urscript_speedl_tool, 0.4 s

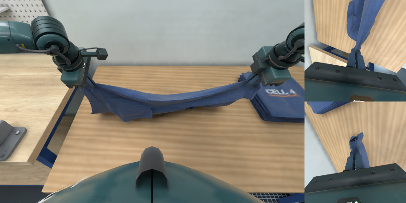R 348 329 387, 0 94 34, 2 34 -94, 4. L -217 328 377, 0 94 34, 0 34 -94, 4. Base. Head 0 48. Camera 1371, 0 74 67, 100 0 0

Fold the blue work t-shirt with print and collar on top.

speedl(in_tool([0.006, -0.163, -0.066, 0.32, 0.00, 0.04]), a=5) # right
rq_move(252) # right
speedl(in_tool([-0.005, -0.169, -0.064, 0.31, 0.00, 0.00]), a=5) # left
rq_move(255) # left
set_base([0.000, 0.000, 0.000])
set_head([0.00, 0.00])
